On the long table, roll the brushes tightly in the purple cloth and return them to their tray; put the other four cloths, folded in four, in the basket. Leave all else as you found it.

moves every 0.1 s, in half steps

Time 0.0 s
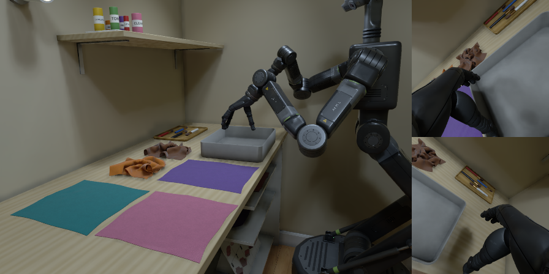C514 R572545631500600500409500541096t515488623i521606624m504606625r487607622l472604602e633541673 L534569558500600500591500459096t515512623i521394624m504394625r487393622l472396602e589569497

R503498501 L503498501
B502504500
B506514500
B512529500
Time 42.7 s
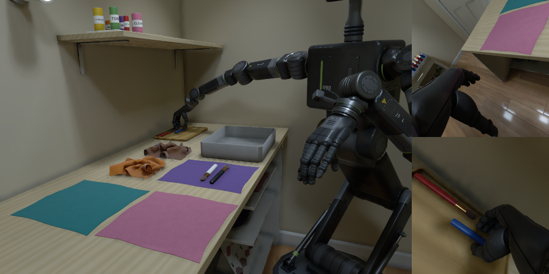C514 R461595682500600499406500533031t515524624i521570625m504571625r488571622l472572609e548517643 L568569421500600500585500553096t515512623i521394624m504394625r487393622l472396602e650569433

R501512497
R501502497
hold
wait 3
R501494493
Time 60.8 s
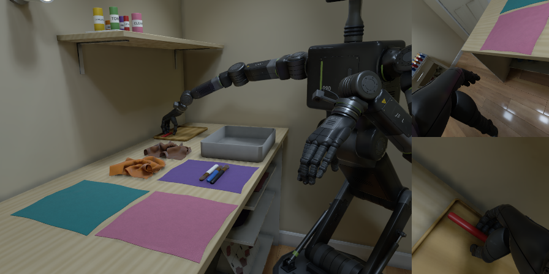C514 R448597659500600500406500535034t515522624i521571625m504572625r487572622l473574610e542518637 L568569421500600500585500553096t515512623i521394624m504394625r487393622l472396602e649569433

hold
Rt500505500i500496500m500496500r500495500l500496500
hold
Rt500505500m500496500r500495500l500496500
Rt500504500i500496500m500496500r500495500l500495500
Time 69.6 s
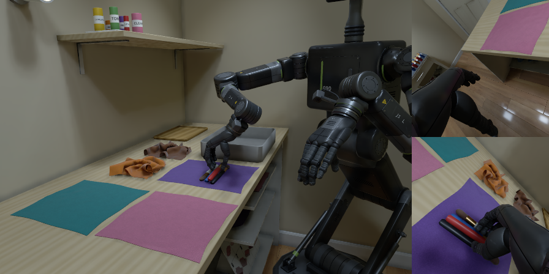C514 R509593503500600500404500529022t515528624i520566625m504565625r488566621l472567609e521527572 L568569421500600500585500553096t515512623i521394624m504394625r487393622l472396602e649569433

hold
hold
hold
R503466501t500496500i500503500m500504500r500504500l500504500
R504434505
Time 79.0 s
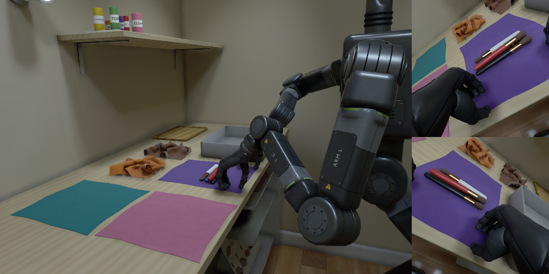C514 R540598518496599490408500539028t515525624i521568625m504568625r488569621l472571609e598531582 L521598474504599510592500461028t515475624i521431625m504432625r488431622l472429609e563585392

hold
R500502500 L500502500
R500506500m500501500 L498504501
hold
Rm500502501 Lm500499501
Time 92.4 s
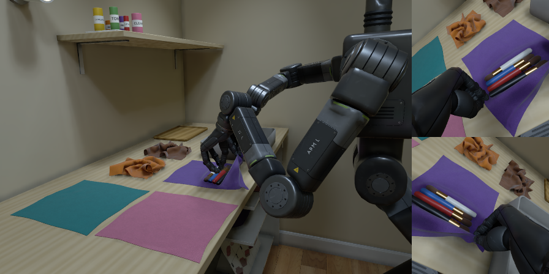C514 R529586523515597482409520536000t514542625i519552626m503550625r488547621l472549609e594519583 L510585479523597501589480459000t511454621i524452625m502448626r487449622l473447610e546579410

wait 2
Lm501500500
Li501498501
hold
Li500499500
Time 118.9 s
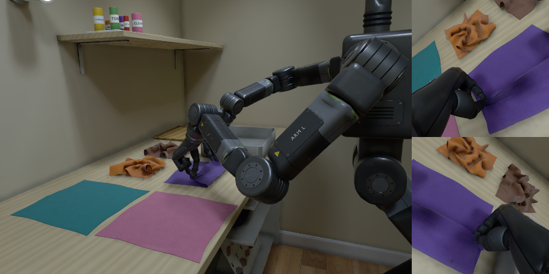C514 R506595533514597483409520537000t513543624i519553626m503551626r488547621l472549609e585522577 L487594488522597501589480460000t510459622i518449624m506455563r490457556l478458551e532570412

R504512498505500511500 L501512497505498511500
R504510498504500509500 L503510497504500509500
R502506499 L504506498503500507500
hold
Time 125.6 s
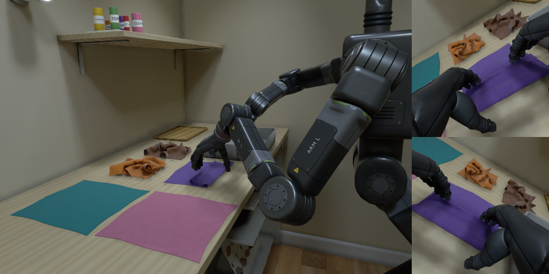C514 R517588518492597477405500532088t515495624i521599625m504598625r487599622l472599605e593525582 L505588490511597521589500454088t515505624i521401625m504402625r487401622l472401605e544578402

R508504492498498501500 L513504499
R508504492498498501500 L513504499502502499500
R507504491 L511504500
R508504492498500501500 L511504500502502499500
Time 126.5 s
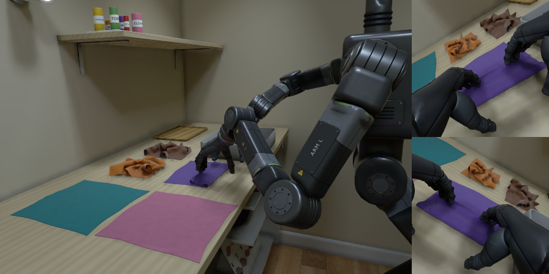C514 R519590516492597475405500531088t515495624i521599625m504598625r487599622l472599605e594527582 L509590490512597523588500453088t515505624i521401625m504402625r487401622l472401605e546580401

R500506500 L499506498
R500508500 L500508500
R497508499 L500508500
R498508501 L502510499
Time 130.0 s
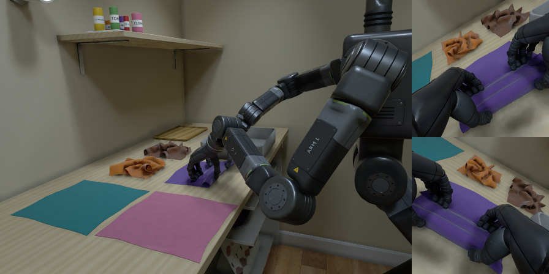C514 R510596520491597475405500531048t515514625i521576626m504578626r487575622l472578609e591529579 L500596494512597523588500453045t515485625i521427625m504424626r487427622l472422609e544578403

R504502498i500498499m500498499r500496500l500495500 Lt500504500i500505500m500506500r500505500l500505500
Rt500509499i500498499m500497499r500497500l500497500 Lt500497500i500501500m500501500r500504500l500506500
Ri500499499r500498500l500497500 L501504497t500490499i500503499m500502499
R502506499500500500500 Lr500503500
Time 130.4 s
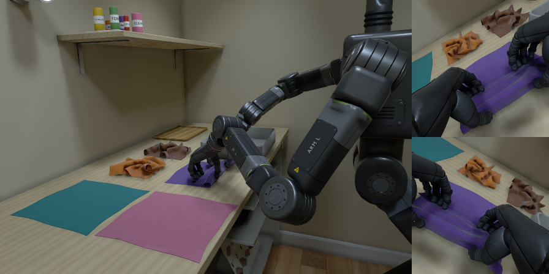C514 R511596520492597475405500531043t516516624i521573625m504576625r487573622l472572609e591529579 L500596494512597523588501453044t515486624i521429625m504426625r487429622l472429609e544578403

Rt500508499i500498500 Lt500491499i500503499m500503499l500502500
R504508498t499508499i500498500m500497499r500496499 Lt500492499r500504500l500502500
Rr500495499l500499500 L504506498i500503500m500503500
Rt497507499i500498500m500497500
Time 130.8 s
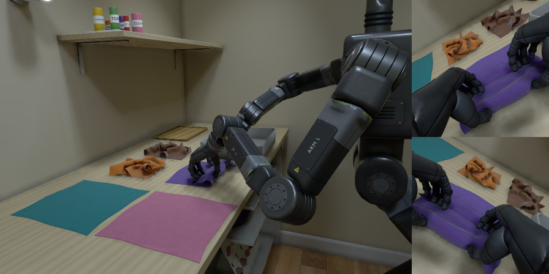C514 R511596520491597476405499531041t518517624i521571625m504575625r487572622l472571609e591529579 L500596494511597523588501453039t516483624i521432624m504427625r487430622l472431609e544578403

R506508499 L506508498t499493499l500501500
Rr501499500 Li500502500m500503500r500504499
R507510497t498507499m500496499l501499500 L507508495l500502500
R505502496t500505500i500498500m500497500r500499500l501498500 Lt500495500i500503500m500502500r500504500
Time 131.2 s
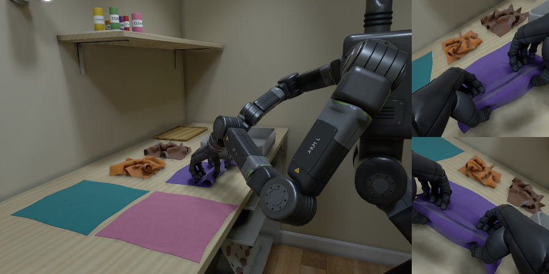C514 R511597520491597475405499531035t516522623i521570625m504573625r488571622l472571609e592529580 L501596494512597523588500453033t516479623i521433625m504429625r487433621l472432609e544579403

Rr500499500 L505504496m500502500l500502500
R507502497m500496500l500498500 L506504498m500502500
R507504497t500505499i500498500m500495499l500498500 L507506497t500495500i500502500m500503500r500504500l501502500
R507504497i500498500l500498500 Li500502500r500503499l501502500
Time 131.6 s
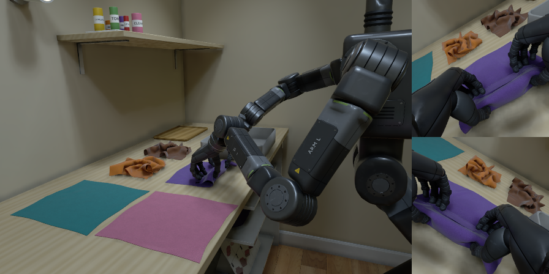C514 R512596519491597476405499531032t516524624i521568625m504574626r488571622l473568609e592529580 L501596494512597523588501453028t516477624i521436624m504431625r487434622l472434609e545579402

R507504497i500498500 L507508497t500495499i500502500m500503500l500502500
R507506497 L507508497t500494499i500502500m500504500l500502500
Ri500499500m500495500 Li500502500l500502500
R507508497t499502500i500499500r500499500l500499500 L505508496t499497500m500503500r501501500
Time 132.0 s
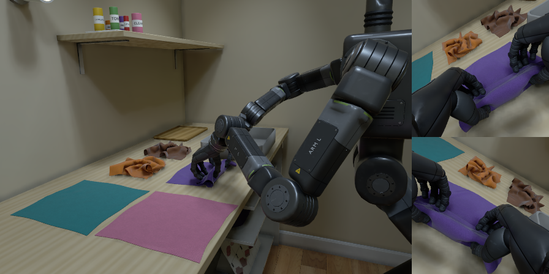C514 R512596519491597476405499531028t516526623i521567625m504573625r488570622l473567609e592529580 L502596493511597523588501453025t516475624i521437625m504432625r487435622l472437609e545579402

Rm500495500 L507508495t499499500i500501500l500501500
R509508496t499502500 Lr500501500l500501500
Rt499502500i500498500m500494500l500499500 L507510497t499500500l500501500
R509510496m500494499
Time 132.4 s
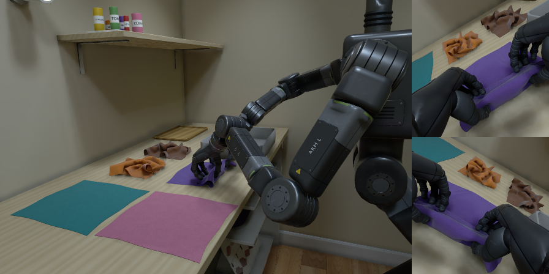C514 R512596519490597476405498531026t516528623i521565625m504572626r488570622l473566609e593530580 L502596493511597523588501453027t516476624i521437625m504432626r487434622l472438609e545579402

Rt500502500l500499500 L507510497t499500500i500500501
Rt500503500m500493499r500499500l500499500
Rt499501500m500494499
Rt499499501l500499500 Ll500501500
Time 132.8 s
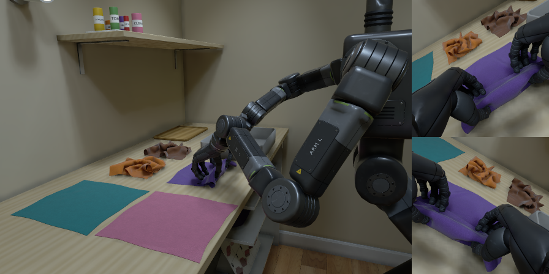C514 R513596519490597476405498531025t516529623i521565625m504572625r488569622l472565609e593530580 L502596493511597523588501453027t515477624i521437626m504432626r487435622l472438609e545579402

Ri500501500 Lm500503500
Rt499498500l500499500
Rt499499500m500495500 L506510498
R506508498t499499500 L506508498m500504499
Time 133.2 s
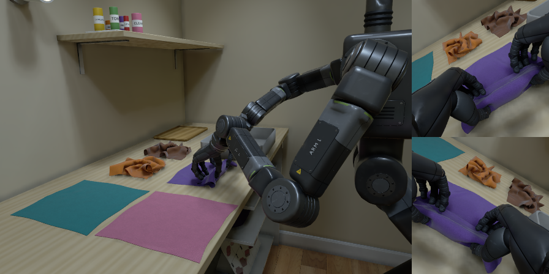C514 R513596519490597476405498531028t516525624i521566625m504571625r488569622l472564609e593530580 L502596493511597523588501453027t515477624i521437626m504432626r487435622l472439609e545579402

R506504498 L504506498
R504500498 L504502498
L504500498
hold
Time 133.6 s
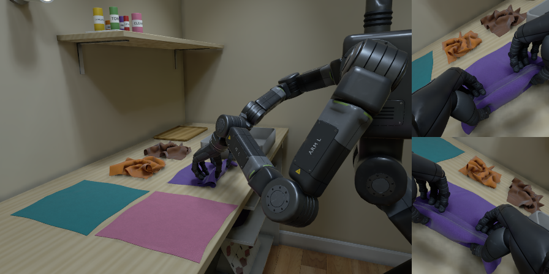C514 R513596519491597476405499531028t516524624i521566625m504569626r488569622l472564609e593529580 L502596493512597523588500453026t515477624i521438626m504433625r487435622l472439609e545579402

hold
hold
hold
R502502499497500493500t499500500 L500500500498500494500
R500502500494500485500 L498500501494500487500
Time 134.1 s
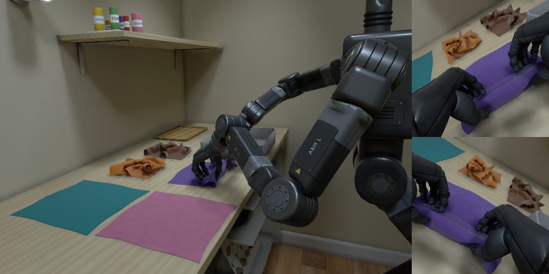C514 R513595519491597475405500531028t516524624i521566625m504569626r488569622l472564609e592529580 L502596493512597523588500453026t515477624i521438626m504433625r487435622l472439609e545579402

R498500501492500482500e483476496 L496500502492500482500l500501500
R498500501492500482500 L496498502492500482500
R496498502491500480500 L496498500491500480500
R498498501490500478500 L496498500490500478500
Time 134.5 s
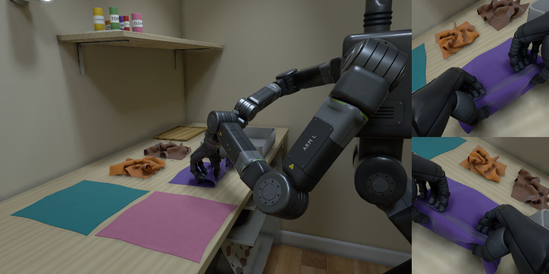C514 R513596519505595469406515530027t515524624i521566625m504567625r488569622l472564609e589525579 L502596493526595517587485453025t515476624i521438626m504435625r487435622l472440609e541577407

R496496502490500476500 L494496502490500478500
R494496502490500476500l500499500 L494496502490500476500i500501499
R492494501490500476500 L494496502489500474500t500499500i500494499m500496500r500496500l500490500
R494494501489500474500 L494496502489500474500t500500501i500493500m500495501r500495500l500489500
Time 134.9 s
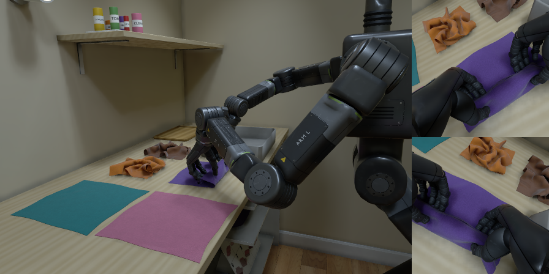C514 R512595519521590462410533529027t515524624i521566625m504567625r488569622l472563609e585522577 L501595494542590510583466455025t515476624i521437625m504435625r487435622l472438609e536573413

R496496502491500474500 L494496501490500476500m500496500e468472521
R494496502489500474500 L494496502490500476500m500498500l500496500e463466514
R494496501490500476500 L494498501490500476500
R496496500490500478500 L496498502490500478500e472470516
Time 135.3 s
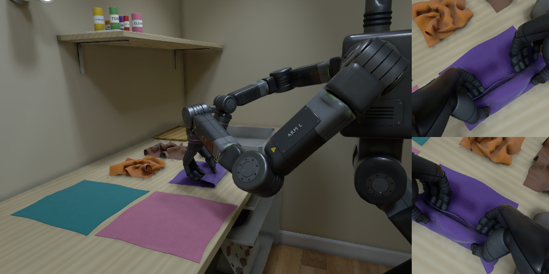C514 R511594520537582456418551526027t515524624i521566625m504567625r488569622l472563609e581523574 L500595494557582503575449458030t515476625i521431625m504431625r487431622l472429609e530567417

R497496499491500480500 L498498501491500480500t500500499r500499500e470468511
R498498501492500482500 L496500500492498482500e471466508
R498498501493500483500 L496500500492498482500
R498498501495500485500 L497500499493500483500r500498500e482476514
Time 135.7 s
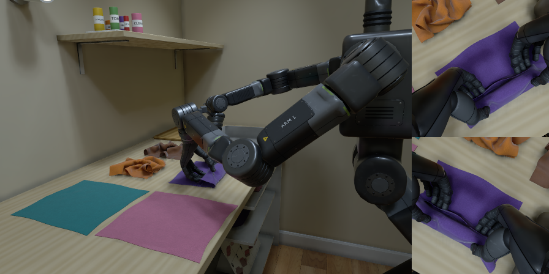C514 R511594520547573451425563522027t515524624i521566625m504567625r488569622l472563609e577524570 L500594494568574499568437462030t515476624i521431625m504431625r487431621l472429609e525561420

R498498501498500490500
R500498500498500496500
hold
Lm500498501
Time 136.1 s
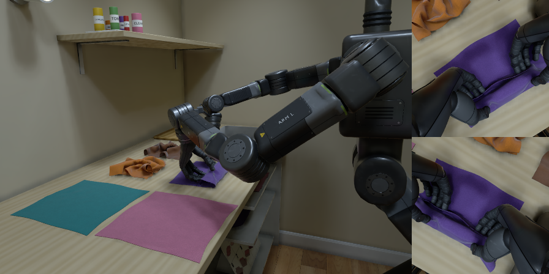C514 R511594520551570450428567521027t515524624i521566625m504567625r488569622l472563609e575525569 L500594494571571497565434463030t515476624i521431625m504432625r488431621l472429609e523559421

Lr500498501
hold
Rl500501500 Lm500498501
Rt500495501i500506501m500506501r500505500l499508502
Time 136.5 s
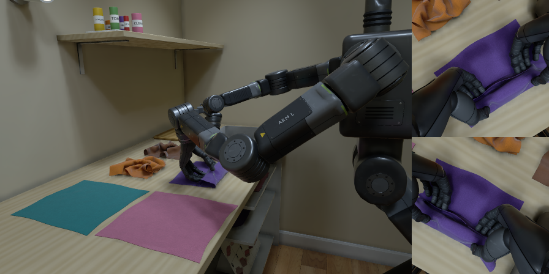C514 R511594520551570450428567521027t515524624i521566625m504567625r488569622l472563609e575525569 L500594494571571498565434463030t515476624i521431625m504431625r488430622l472429609e523559421

R500494500t500487501i500515501m500515501r500513501l499519502
R500492500t500483500i500520500m500515500r500513501l498523500 Lm499498500
R500492500502500504500m500516499r500515500l501515498
R502494499506500513500m500513498r500515499l502508498 L502502499m499498500
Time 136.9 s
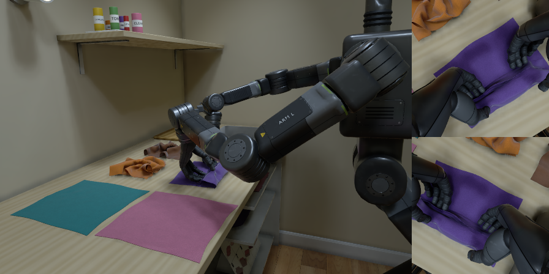C514 R510593520550570450428566521056t515511625i521583626m504580626r488578622l471584611e576524569 L500594494571571498565434463030t515476624i521431625m504431625r488430622l472429609e523559421

R506496498510500522500m500511499r500514499l502505498e521482524
R510496498511500526500m500508499r499511499l501502499 Lm500497501
R510494498512500528500m500505500r499509499
R507494497512500528500m500498501
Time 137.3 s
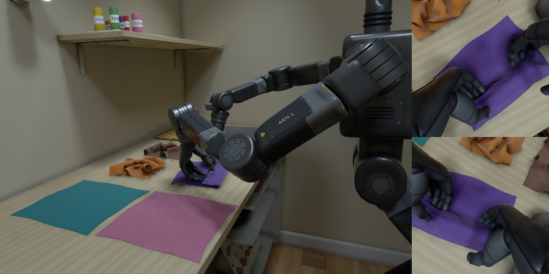C514 R511592520537582456418551526069t515506624i521587625m504593624r487592621l474586610e580520574 L499594494571571497565434463030t515476624i521431625m504431625r488430622l472429609e523559421

R507492497512500528500m500495501r500501500
R509492496512500528500r500495501
R509492496512500528500r500494501l499504499 Lm500496501r499498500
R511494495512500528500m500499500r500495501
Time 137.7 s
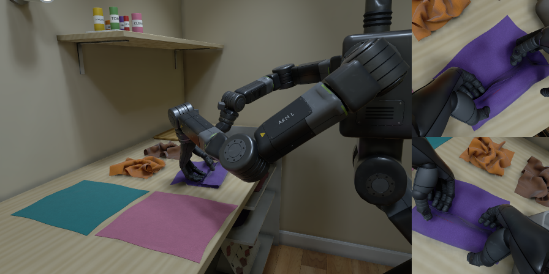C514 R512591520520591464410532529066t515506624i521587625m504588625r487590621l473587610e585519578 L499594494571571497565434463030t515476624i521431625m504431625r488430622l472429609e523559421

R510496493512498528500
R510496493512500528500r500499500
R510496493512500528500
R511498495512500528500
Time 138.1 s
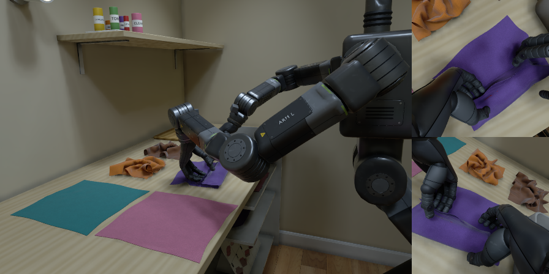C514 R513591519502596471406511531066t515506624i521587625m504588625r487588622l473590609e589522580 L500594494571571497565434463030t515476624i521431625m504431625r487430621l472429609e523559421

R511500495513500529500e518520505
R511500495513500529500 Lr500498501
R510500493512500528500
R512504493512500528500
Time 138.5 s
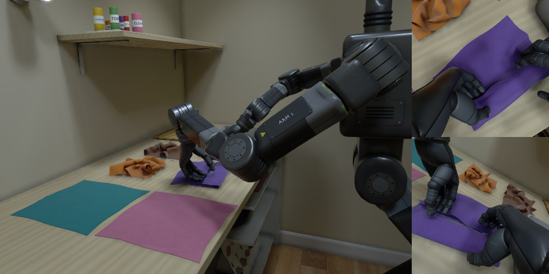C514 R514591519485597479405492531066t515506624i521587625m504588625r487588622l473590609e593526581 L500594494571571497565434463030t515476624i521431625m504431625r487430622l472429609e523559421

R511504495512500528500
R511506495512500528500 Lm500496500r500498500
R511508495511500526500
R507512495507500517500
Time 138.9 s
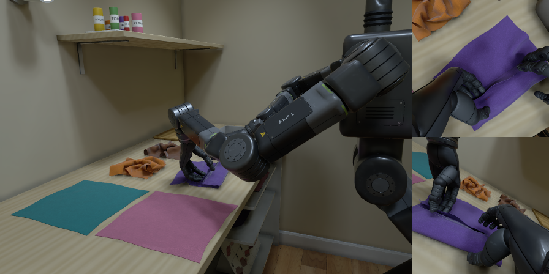C514 R515592518466593486409472530066t515506624i521587625m504588625r487588622l473590609e597534581 L500594494571571497565434463030t515476624i521431625m504431625r487430622l472429609e523559421

R503514497503498507500 Lr501498500
hold
hold
R502498499 Lr500498501
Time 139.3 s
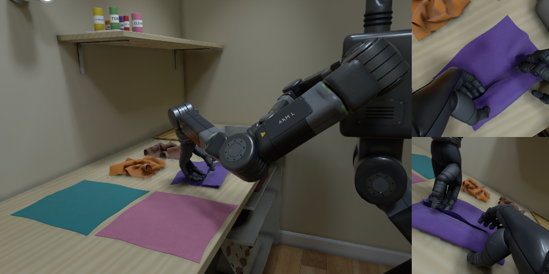C514 R516594518462592488410466528066t515506624i521587625m504588625r487588622l473590609e598537580 L500594494571571497565434463030t515476624i521431625m504431625r488430621l472429609e523559421

Lm500495502
Ri500499500 Lr499498501
Rt500506500i500494500m500494500r500494500l500495500
Rt500511500i500488500m500488500r500488500l500489500 Lm500496501
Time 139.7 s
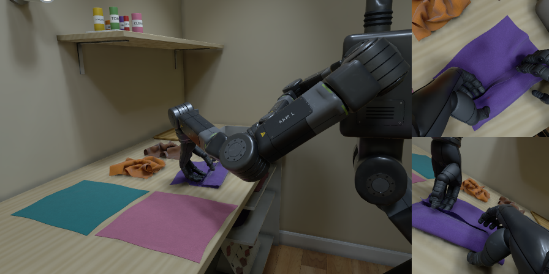C514 R516594518462592488410466528063t515507624i521585625m504586625r487587622l473588609e598537580 L500594494571571497565434463030t515476624i521431625m504430626r488430622l472429609e523559421

Rt500511500i500488500m500488500r500488500l500489500
Rt500511500i500488500m500488500r500488500l500489500
Rt500510500i500488500m500488500r500488500l500488500 Lr499499500
Rt500510500i500495500m500493500r500495500l500490500
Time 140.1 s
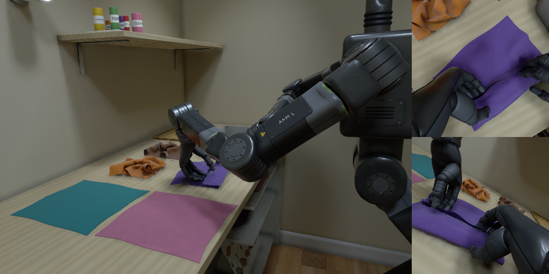C514 R516594518462592488410466528034t515521625i521569625m504571626r487570622l473572609e598537580 L499594494571571497565434463030t515476624i521431625m504430626r487430622l472429609e523559421

Rt500504500i500495500m500500499r500495500l500496500
Rt500505499m500501499r500497500l500498500 Lm500497501
Rm500496499r500494500l500496500 Lr500499500
Rt501508498i500497499m500495499r500496499
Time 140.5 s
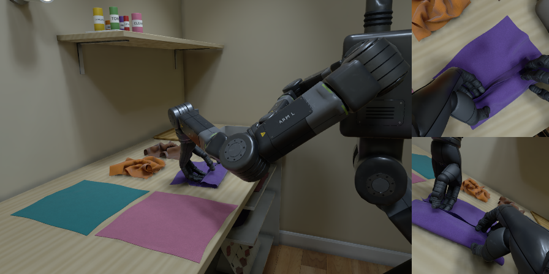C514 R516594518462592488410466528028t515525625i521565625m504571625r487566622l473567609e598537580 L499594494571571498565434463030t515476624i521431625m504430626r487430622l472429609e523559421

Rr500498499 Lm500497500
Rm500495499r500498499l500498500
Rl500499500 Lr501499501
Rr501500500
